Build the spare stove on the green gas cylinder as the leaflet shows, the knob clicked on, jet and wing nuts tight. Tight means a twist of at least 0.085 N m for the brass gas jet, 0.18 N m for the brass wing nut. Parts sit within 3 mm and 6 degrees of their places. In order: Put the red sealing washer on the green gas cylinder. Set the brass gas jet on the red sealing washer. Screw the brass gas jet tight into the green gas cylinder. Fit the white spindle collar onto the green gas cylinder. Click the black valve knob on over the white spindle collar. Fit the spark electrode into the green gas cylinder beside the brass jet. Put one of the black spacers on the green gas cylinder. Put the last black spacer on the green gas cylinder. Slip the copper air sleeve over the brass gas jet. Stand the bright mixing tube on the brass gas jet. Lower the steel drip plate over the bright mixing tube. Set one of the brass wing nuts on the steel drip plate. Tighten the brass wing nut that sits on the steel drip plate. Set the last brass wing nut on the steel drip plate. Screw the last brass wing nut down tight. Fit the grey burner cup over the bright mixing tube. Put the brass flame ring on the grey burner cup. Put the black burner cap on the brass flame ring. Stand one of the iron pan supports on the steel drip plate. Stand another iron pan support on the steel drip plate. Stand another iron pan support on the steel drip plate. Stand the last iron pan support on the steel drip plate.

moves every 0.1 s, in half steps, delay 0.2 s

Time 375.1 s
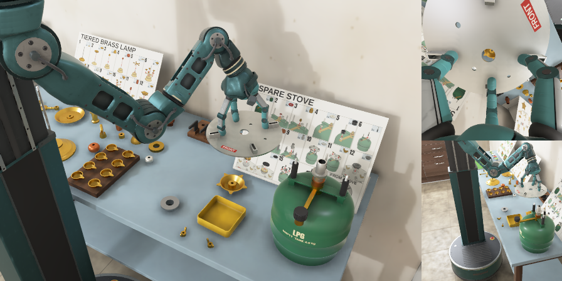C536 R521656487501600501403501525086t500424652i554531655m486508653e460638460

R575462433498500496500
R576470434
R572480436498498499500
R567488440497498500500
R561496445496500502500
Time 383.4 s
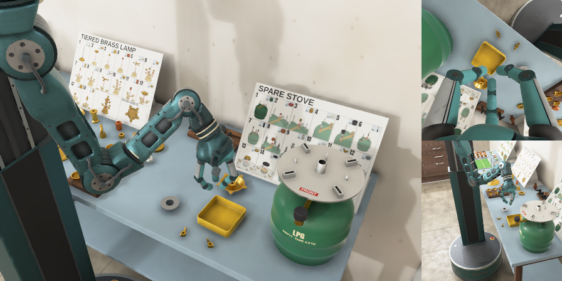C536 R501683450503600501412502548021t500481652i516509652m484509652e433657435

R442592496500506503500
R451578500499506502500
R458568500499504502500
R468552500499502502500
R478538499500502503500
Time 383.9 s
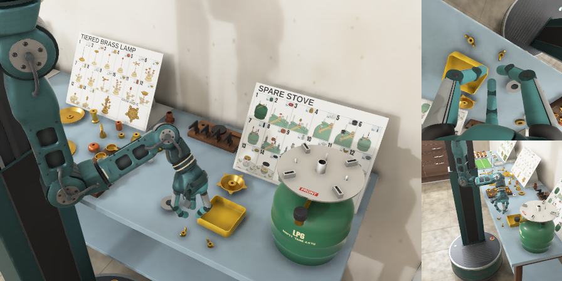C536 R485708449501600500416501554022t500481652i517510652m483510653e414659426

R489520502
R496508499
hold
R500500500
hold
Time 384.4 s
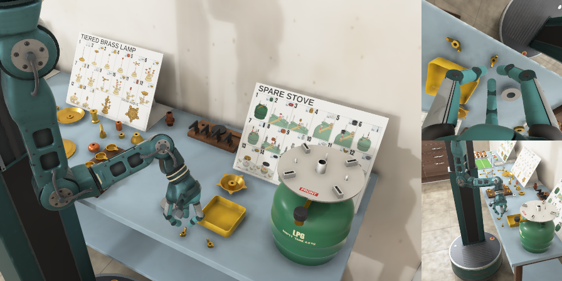C536 R481715449500600500416500555022t500481652i517510652m483510653e410659424

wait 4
R502512501498498499500
R500524503
R499528502500498500500
R500524500
R500520500
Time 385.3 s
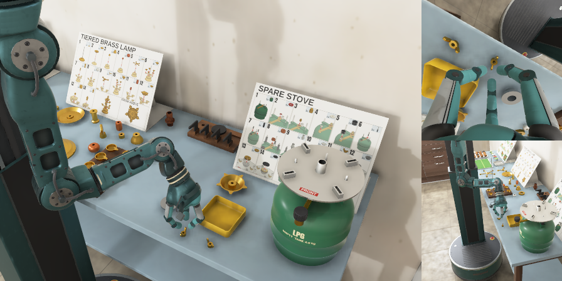C536 R481718449500600500416500554022t500481652i517510652m483510653e410659424

R500516500
R500510500
hold
hold
Rt500502500i498499500m503498500
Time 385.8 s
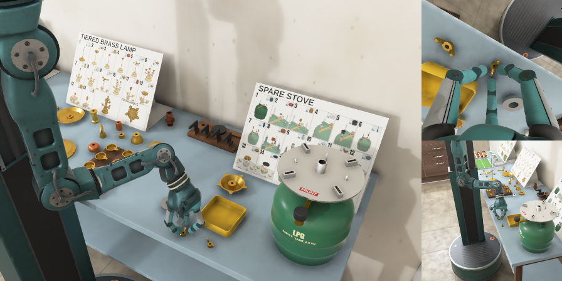C536 R481723449500600500415500553022t500481652i517510652m483510653e411659424

Rt500505500i496498500m505497500
hold
Rt500505500i496497500m505497500
Rt500505500i496497500m505497500
Rt500505500i496497500m505497500
Rt500505500i495497500m505497500
Rt500505500i495497500m505497500
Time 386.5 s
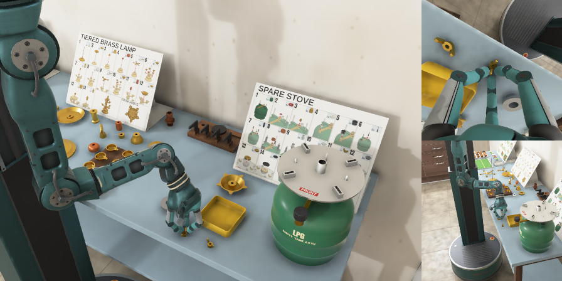C536 R482723449500600500415500553010t500487652i512507653m489506653e411659424

Rt500501500i498499499m502499499
Rt500504497i495497496m505497496
Rt500506496i491495494m509495494
Rm508495495
R500498500m507496496
